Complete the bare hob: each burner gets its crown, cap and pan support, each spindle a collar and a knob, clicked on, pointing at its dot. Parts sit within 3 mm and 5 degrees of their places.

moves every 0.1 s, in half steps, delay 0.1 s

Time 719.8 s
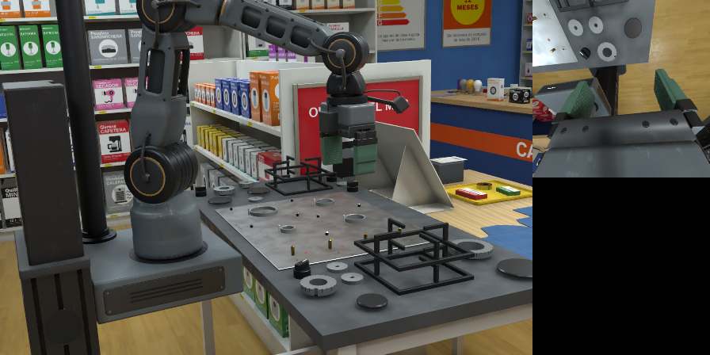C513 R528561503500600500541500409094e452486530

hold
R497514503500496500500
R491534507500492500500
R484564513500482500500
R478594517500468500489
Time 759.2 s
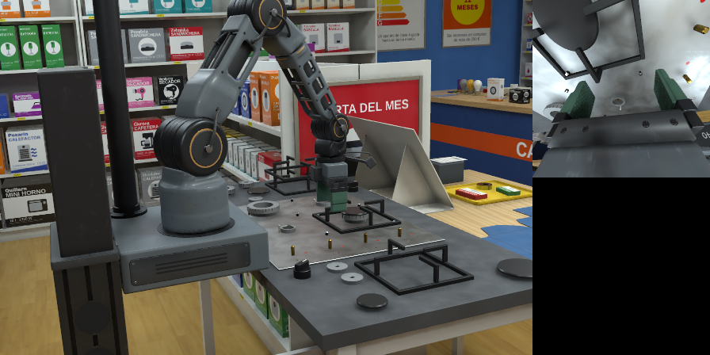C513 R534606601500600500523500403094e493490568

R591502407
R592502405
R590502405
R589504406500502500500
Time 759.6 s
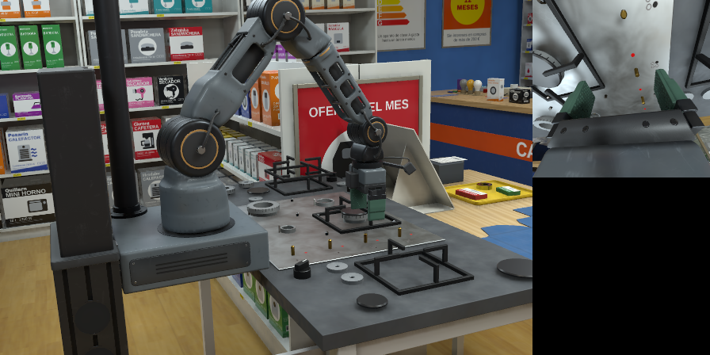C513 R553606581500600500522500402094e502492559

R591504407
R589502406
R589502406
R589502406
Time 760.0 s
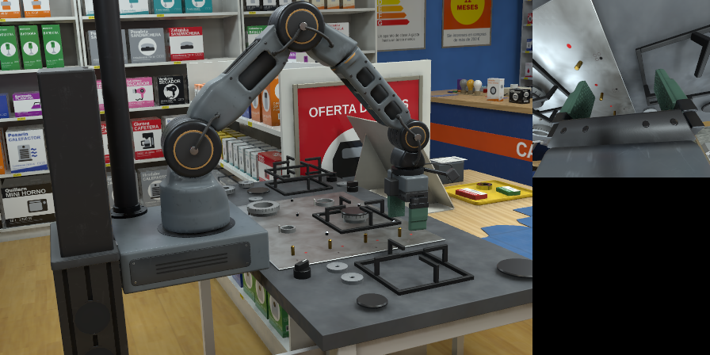C513 R571606562499600501521501402094e512498550

R590504405
R589504406499502497500
R588504408
R588506410
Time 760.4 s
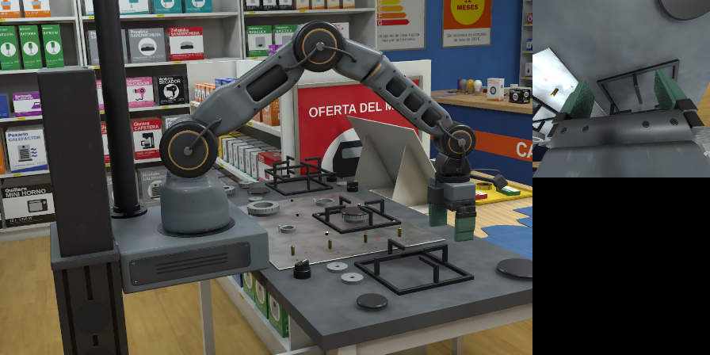C513 R590607543499600500521501402094e521509541

R581510416
R559518439
R535524462
R516518483
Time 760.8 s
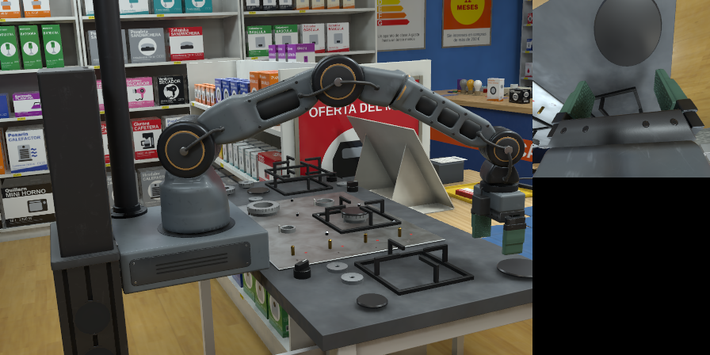C513 R606609526500600500520500402094e529525533

hold
hold
hold
hold
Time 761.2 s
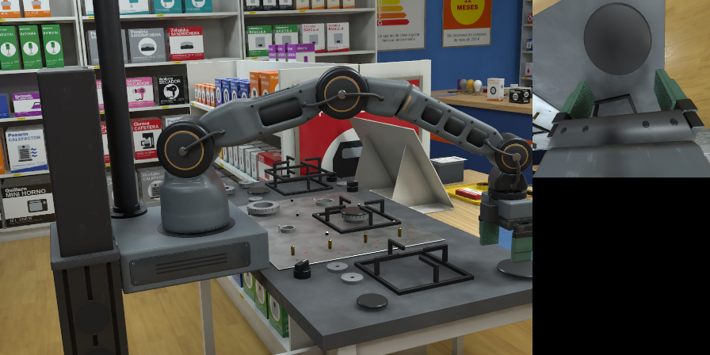C513 R608611524500600500520500402094e530529532

hold
R504518500
R508536497
R508548497
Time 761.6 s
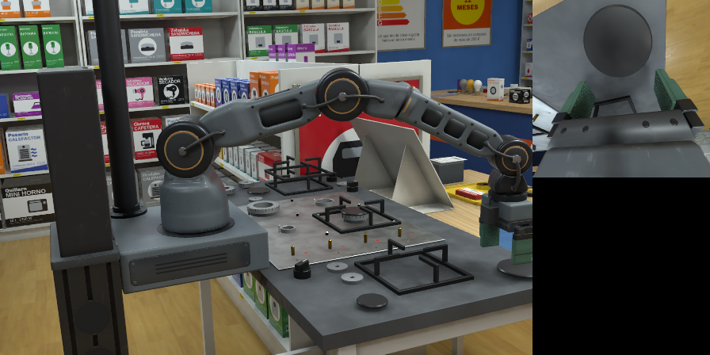C513 R608613524500600500520500402094e530530532

R505544498
R510532502
R516520504
hold
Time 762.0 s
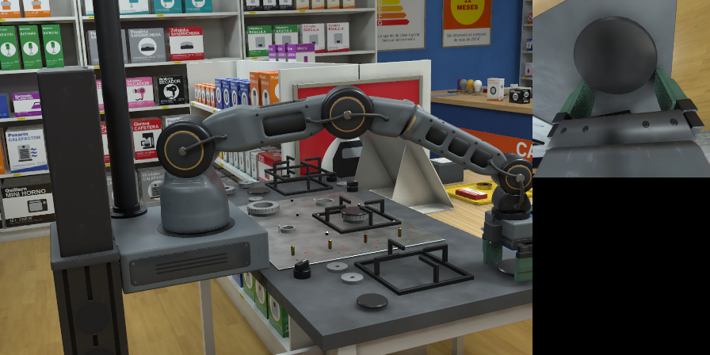C513 R611621524500600500520500402094e532538531

R504502501
hold
R500502500500500500490
R500502500500500500490
R500502500499500502490
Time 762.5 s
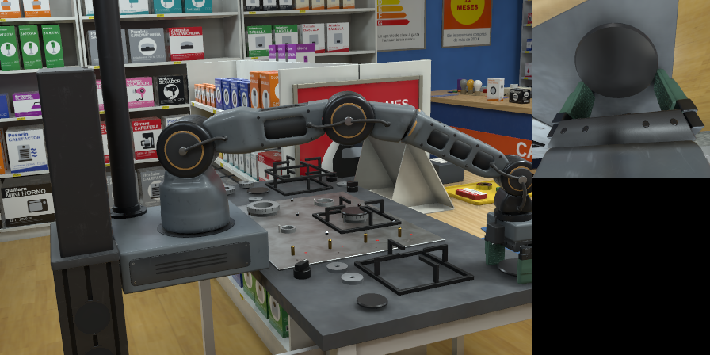C513 R611622524500600500520500402094e533541531

hold
hold
hold
hold
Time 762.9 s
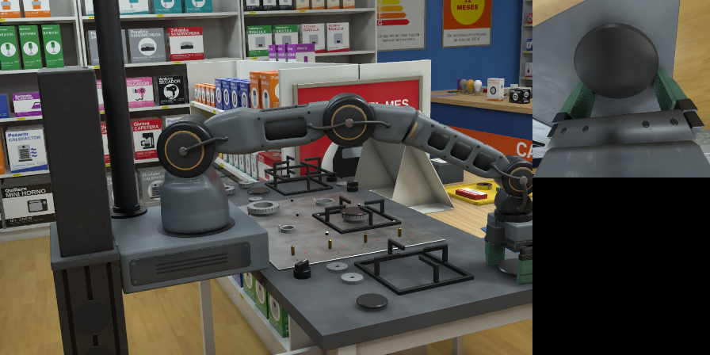C513 R611622524499600500520500402094e533542532

hold
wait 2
R499480502
R496456505
R478432523501500498500
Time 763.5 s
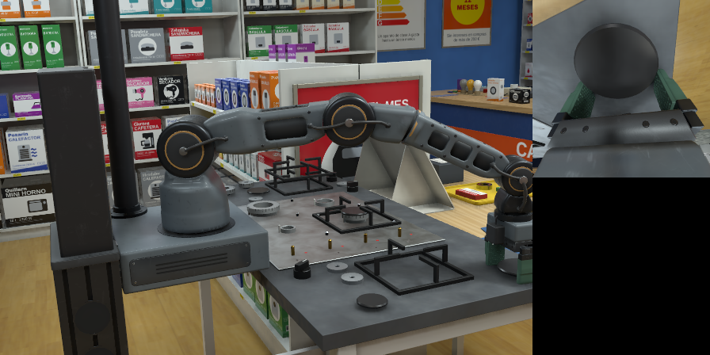C513 R611621524499600500520500402093e533541532

R454424544
R430440567
R415468582
R409488588
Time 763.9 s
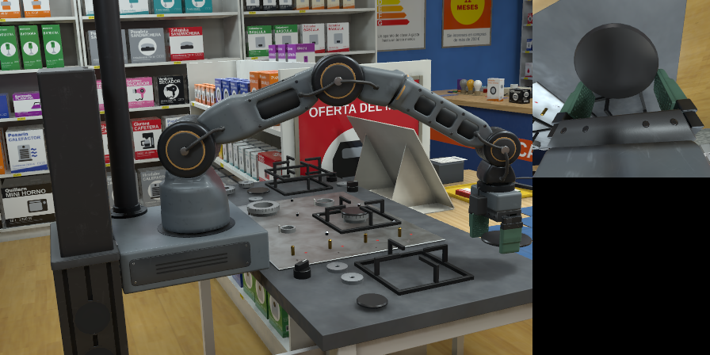C513 R603608532500600500520500402093e527520536

R405494591
R403496591500498500500
R405496591
R405496591502498501500
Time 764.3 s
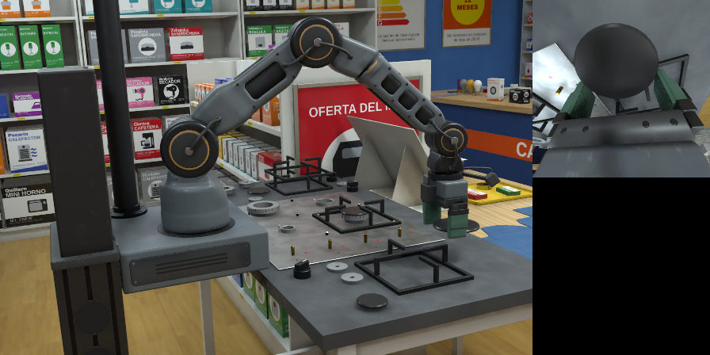C513 R583606551500600499521499402093e517504545

R405496591502498501500
R405498591
R407498592499498502500
R405496591499496502500
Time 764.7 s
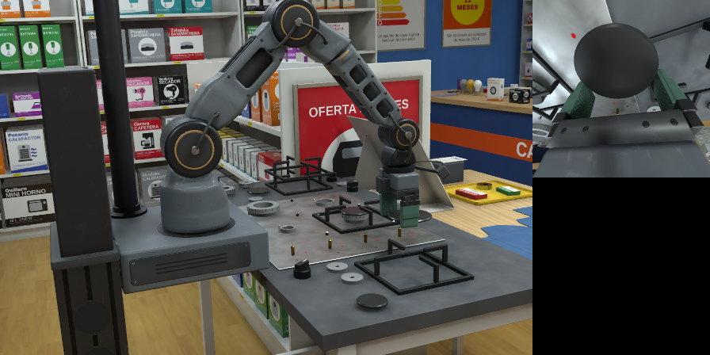C513 R563606570501600500522500402093e507495554

R405496591
R405496591502498501500
R405496593502498501500
R405496593
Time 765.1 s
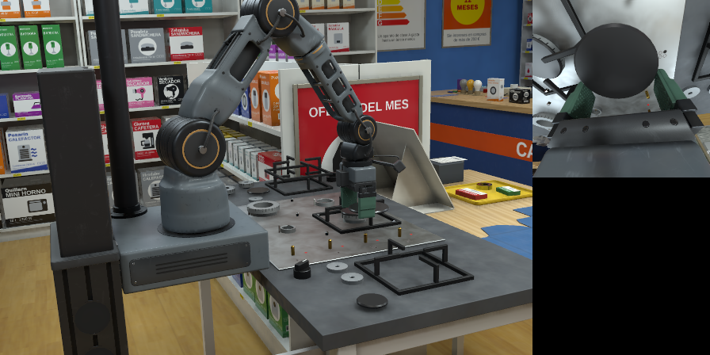C513 R540605591500600499524500403093e494489565

R405498591500498500500
R407498592
R405496593502498501500
R405496593502498501500
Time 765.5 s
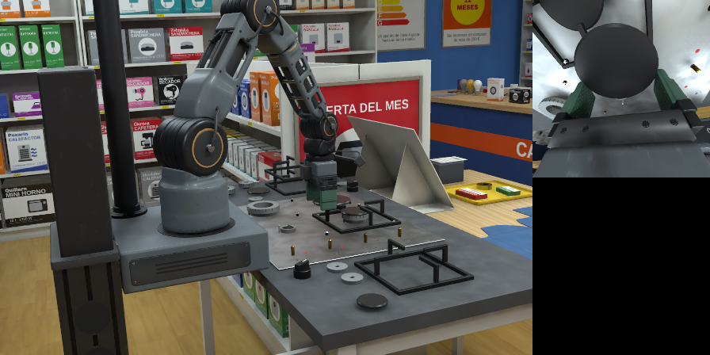C513 R523605607500600499525499403093e487488571

R405496593
R405496593502498501500
R405496593
R406498589500498500500
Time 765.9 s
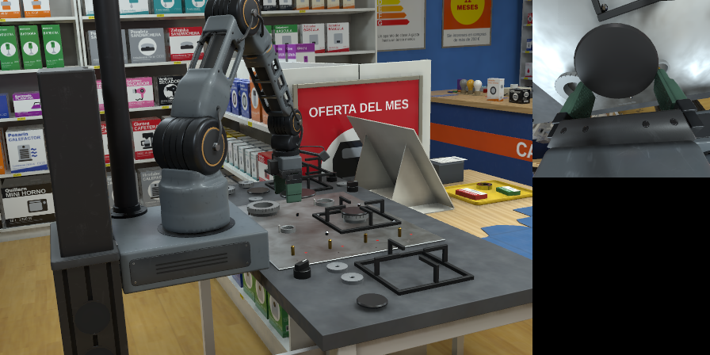C513 R500604629500600500526500404093e475489582

R412498585500498500500
R430496567
R454496546
R478498523
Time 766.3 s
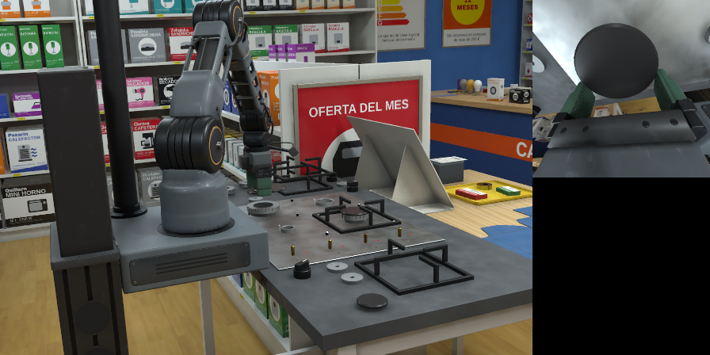C513 R485604643500600499527499404093e469492587

hold
hold
R500498500
R500502500
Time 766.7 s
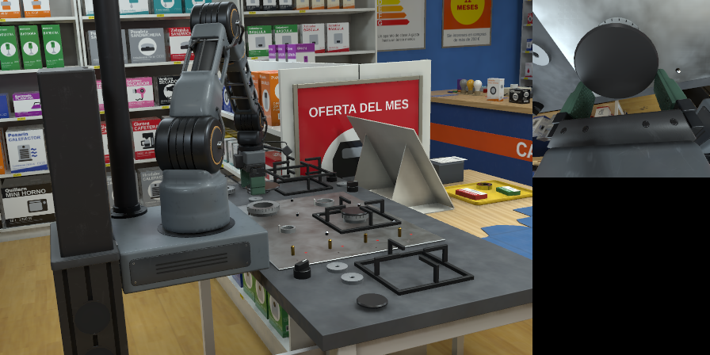C513 R482604646500600500527500404093e468493589

R500516500
R500534500
R500546500501500498500
R500548500
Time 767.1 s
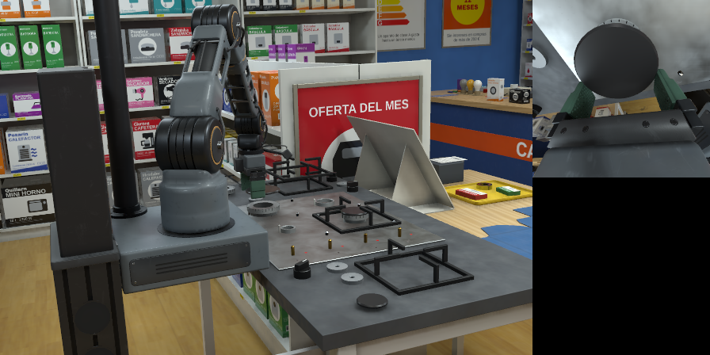C513 R482608646500600500527500404093e469495591

R500540500
R500528500
R500512500
hold
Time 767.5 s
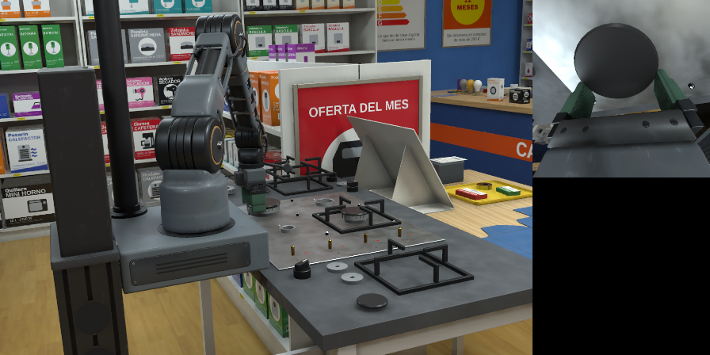C513 R482617646500600500527500404093e470500596

hold
R501502498500500500510
hold
hold
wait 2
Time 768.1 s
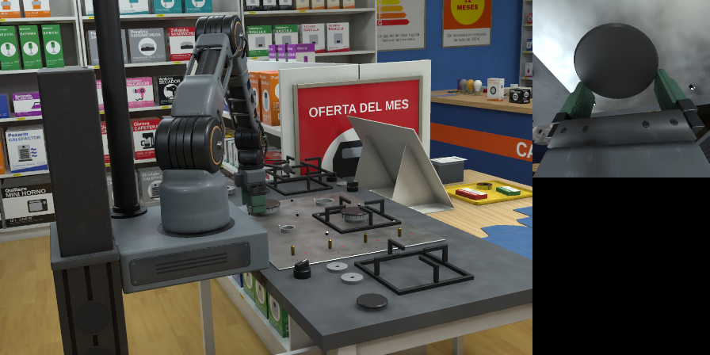C513 R482617646501600500527500404094e470500596

hold
hold
R497480497
R497458492
R511438468
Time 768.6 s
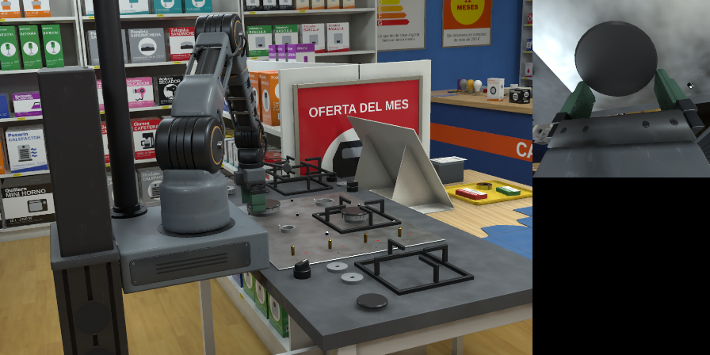C513 R482614645500600500527500404094e469499595

R529434438500500500460
R550450412499498502460
R563476396499498502460
R571494388
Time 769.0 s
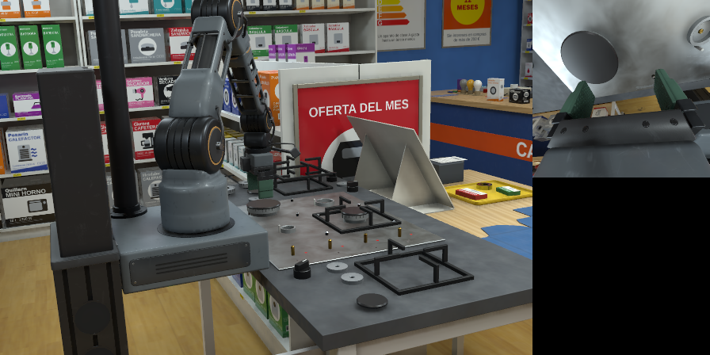C513 R489603631500600500528500404094e470489583

R571500386
R571500386499498497460
R573502387499496497460
R573502387498496499460
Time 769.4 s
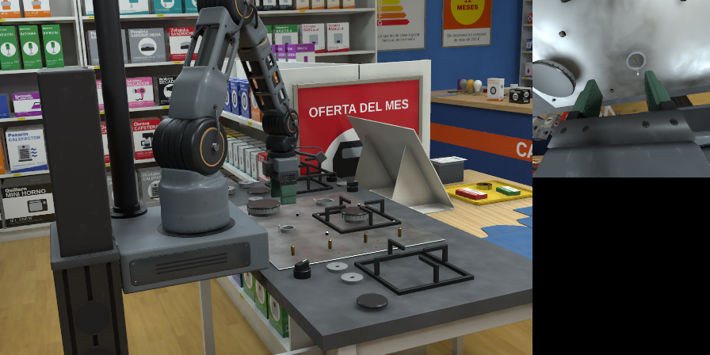C513 R506603605500600501530501404058e477482567

R571500386498498499467
R572500385
R572500385498498499500
R574502385
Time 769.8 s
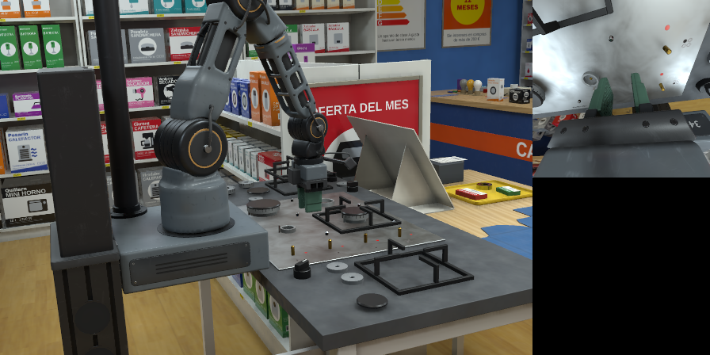C513 R521603581500600501531501405025e483481557

R574502385498498499500
R572500385498498499500
R572500385498496499500
R572500385
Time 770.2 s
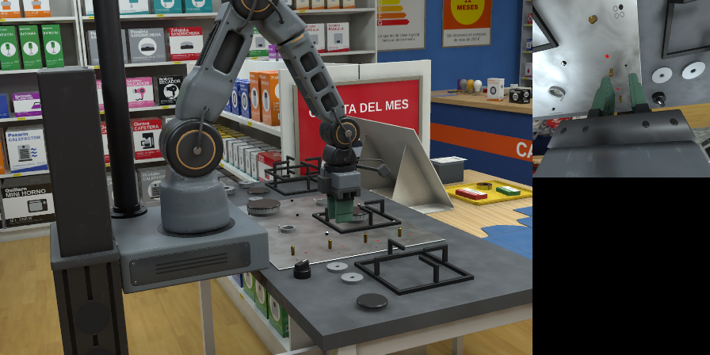C513 R534603561499600501532501405025e488482549

R571502386
R571502388
R567502393498498499500
R553500416
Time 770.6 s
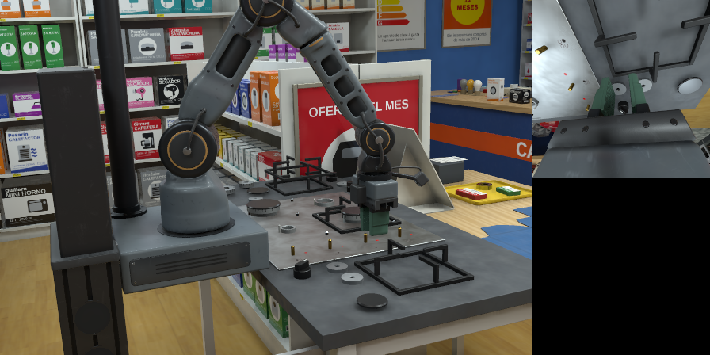C513 R548603538500600500533501406025e496485540

R536500443
R518500471
hold
hold
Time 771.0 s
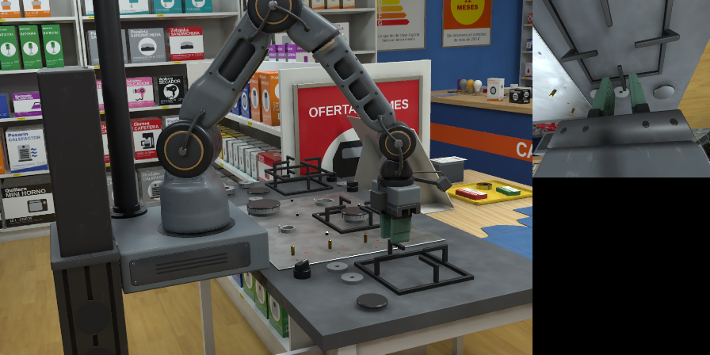C513 R554603527500600500534500406025e501488534

hold
R501516503
R501530503
R501540503
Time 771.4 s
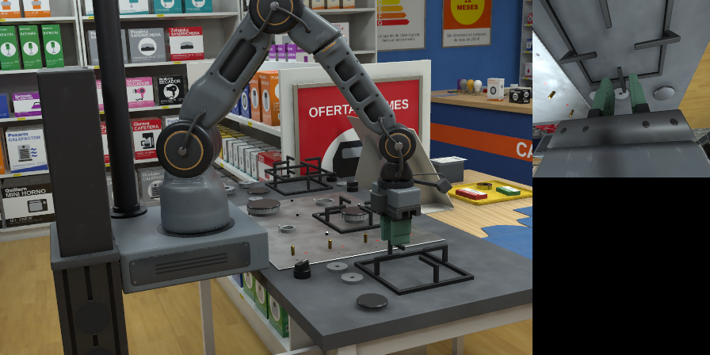C513 R554605528500600500534500406025e501489534

R501542503
R499536502
R500526500
R500512500
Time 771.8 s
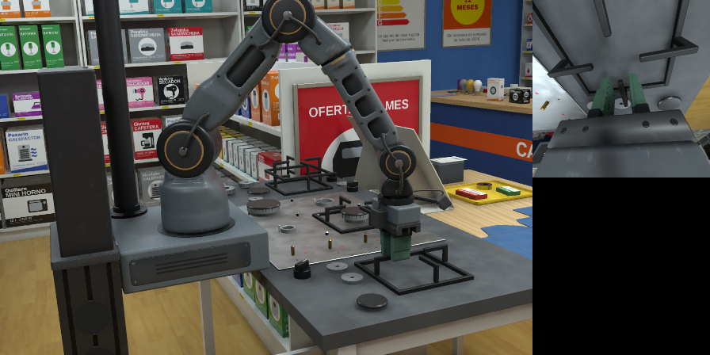C513 R554613528500600500534500406025e507493533

R500504500
hold
R500500500500500500475
hold
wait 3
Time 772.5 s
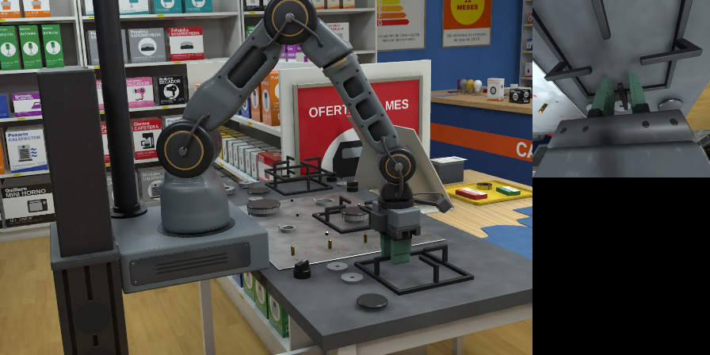C513 R555614528500600500534500406016e508494533

hold
hold
hold
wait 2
R500482500
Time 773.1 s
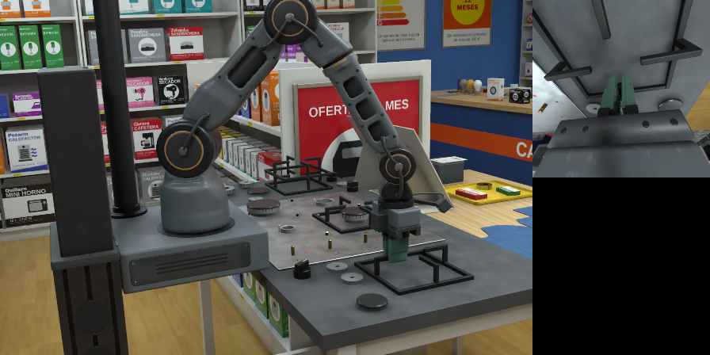C513 R555614528500600500534500406006e508494533

R499460504
R491430518
R476412538
R459424565
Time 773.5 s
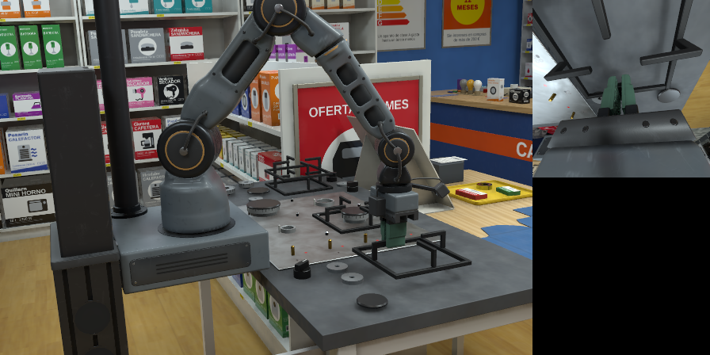C513 R553604531499600499534500406006e503490535

R445450588
R436478601
R434490605
R432496604
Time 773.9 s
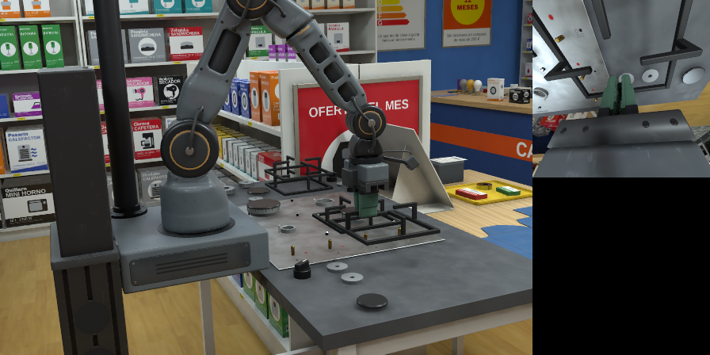C513 R541596549500600499534499406006e489481542

R432496606
R432496606
R433496607
R433496607
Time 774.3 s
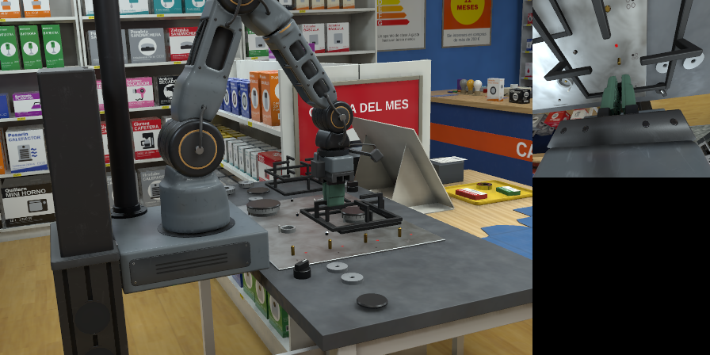C513 R527595571500600499534499406006e481479549

R431496608503500499500
R431496608
R432496606
R433496607
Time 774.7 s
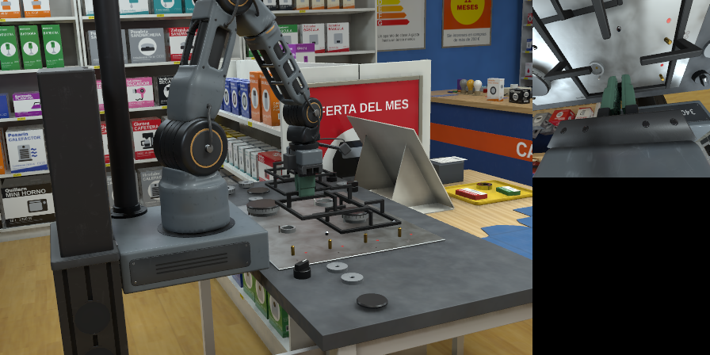C513 R511595595500600499533499406006e474479558

R432496606
R431496608
R431496608
R433496609
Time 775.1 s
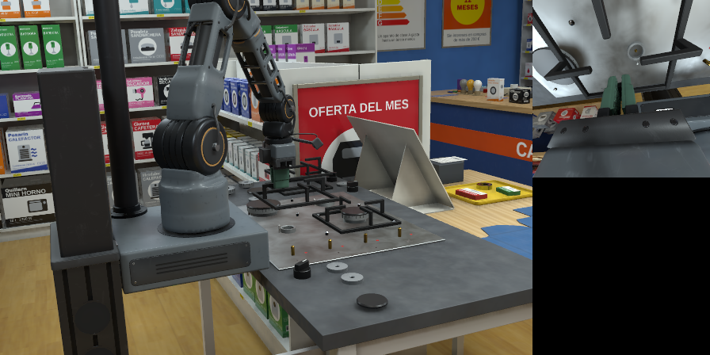C513 R499594615500600499533499406006e472480565

R434496605
R433498602
R438504596
R455514570
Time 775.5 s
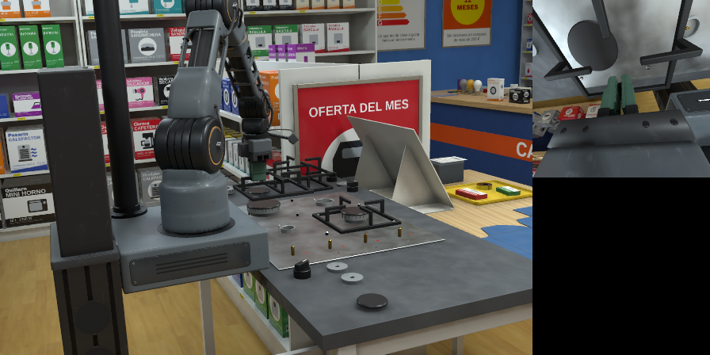C513 R485594636500600499534499406006e468485577

R475518542
R490512520
hold
hold
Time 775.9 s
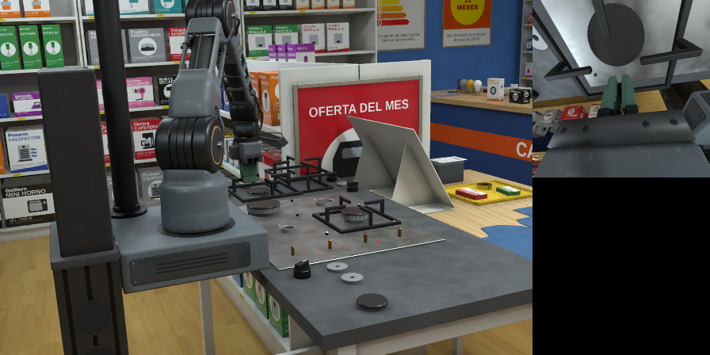C513 R480598644500600500534500406006e466489585

hold
R500510500501502498500
R500526500
R500542500501500498500
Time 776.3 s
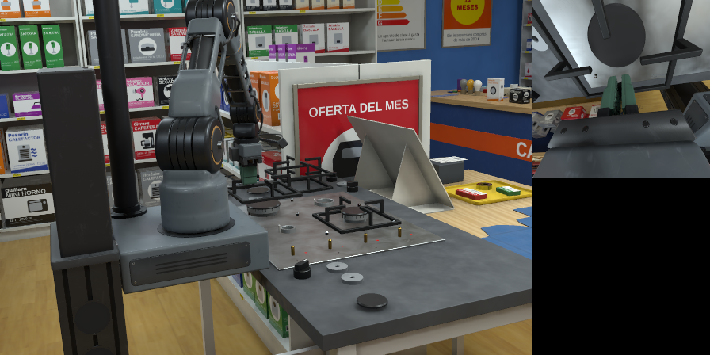C513 R480600644500600500533500405006e466490585

R500550500
R500544500
R500532500
R501522498
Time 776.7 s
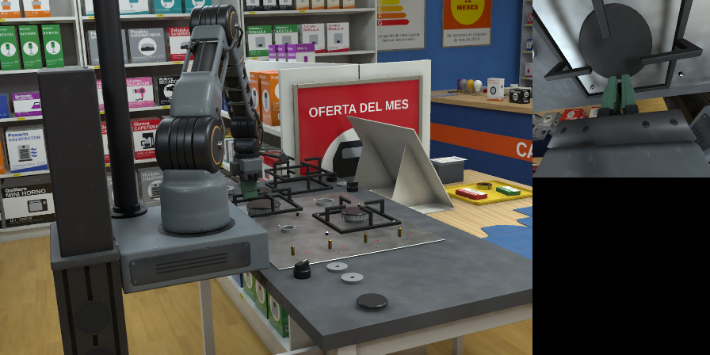C513 R480609644500600500533500406006e467494591

R501516498
R500508500
hold
hold
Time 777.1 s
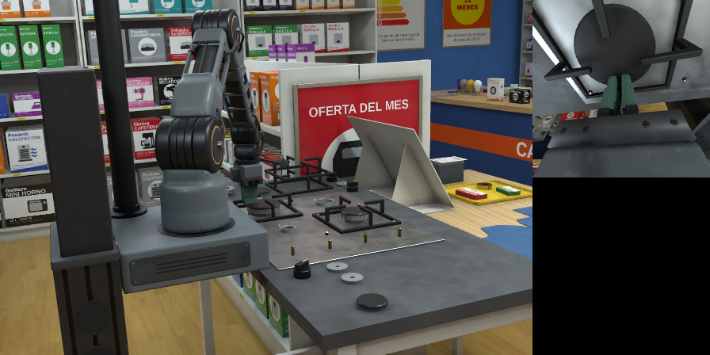C513 R480613644500600500533500406006e468497593

R501498498
R501500498500500500510
R501500498500500500509
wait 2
R500500500
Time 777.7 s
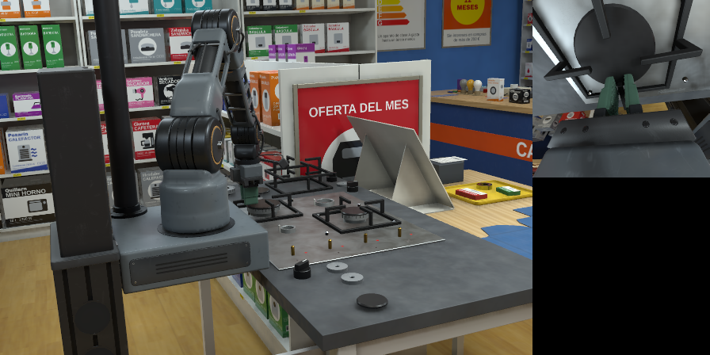C513 R480613644500600500533500406016e468497593

hold
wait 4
R500480500500500500540
R506456496500500500540
R528432479500500500540
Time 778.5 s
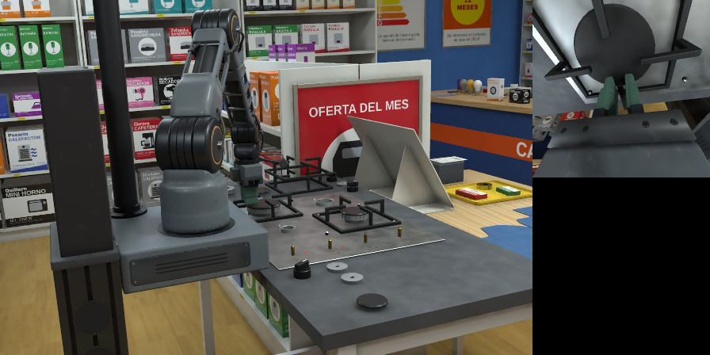C513 R480610644500600500533500406015e467494590

R555424460500502500540
R582440440500502500540
R599466425500504500534
R607484420
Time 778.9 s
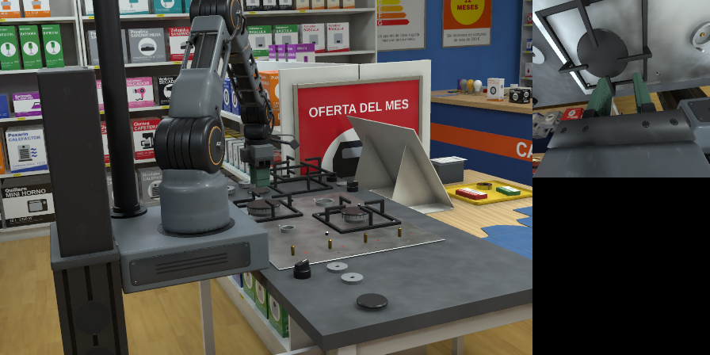C513 R490598637500600501532501405039e470487581

R610488419498506499500
R611490417498506499500
R611490417498506499500
R611490417498506499500
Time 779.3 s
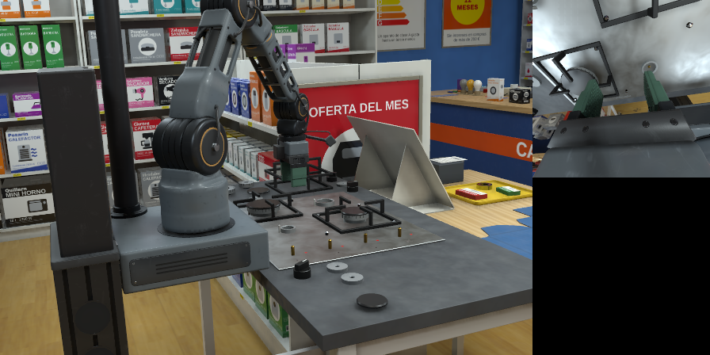C513 R515594618500600501528501404064e480484569

R610490419498506499500
R610490419501506498500
R602492422
R580494439498502499500
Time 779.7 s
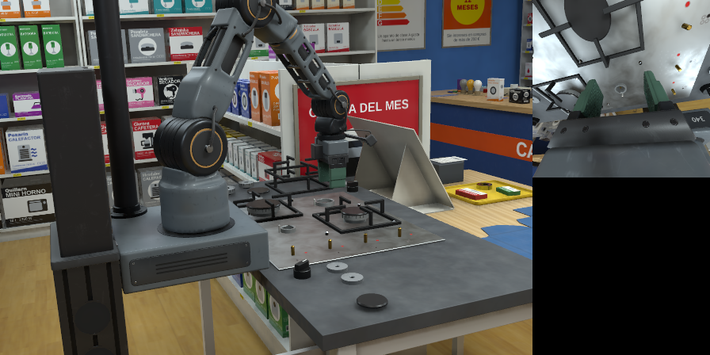C513 R535592603500600501525501403064e487485564

R555496460498502499500
R530498480
hold
hold
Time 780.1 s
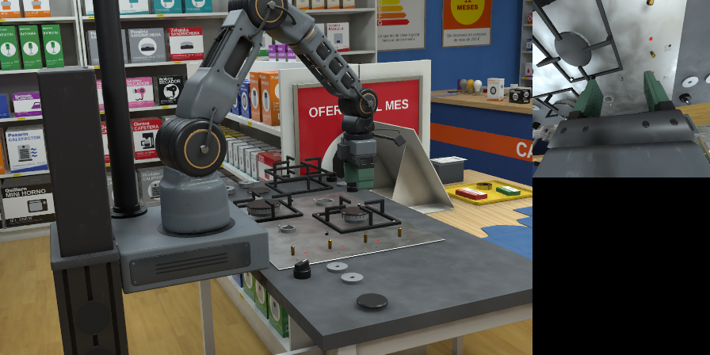C513 R548591594500600501523501403064e492487561

hold
B497500503
B488500513
B474499527
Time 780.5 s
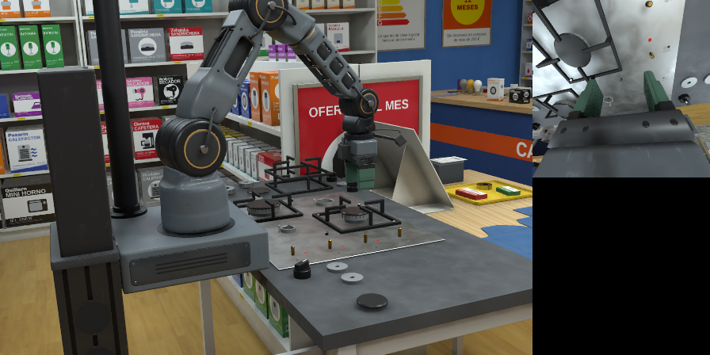C513 R547591594500600500524500403064e492487561

B461499538
R494498500 B450499544
B442498554
R497498501 B438497563
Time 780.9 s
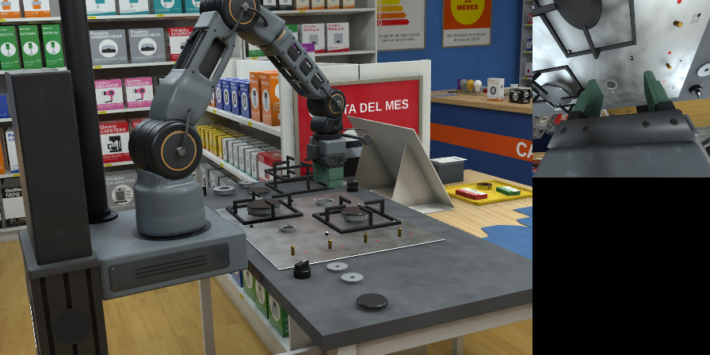C513 R526591601500600500535500406064e475487561

R497498501 B437497565
B438497563
B443498558
B452499550
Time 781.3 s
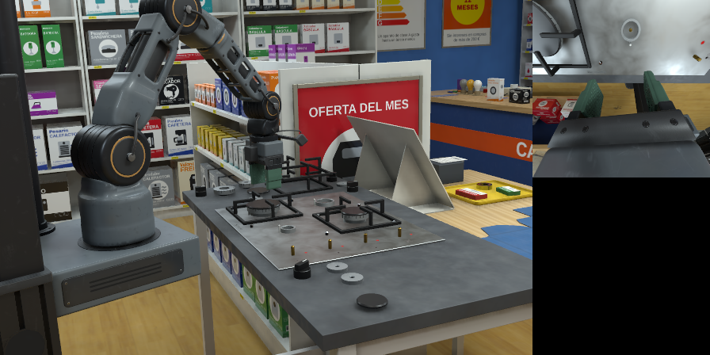C513 R487591604500600500552500415064e445487556

B462499539
B475500527
B489501512
R506502500 B503501507
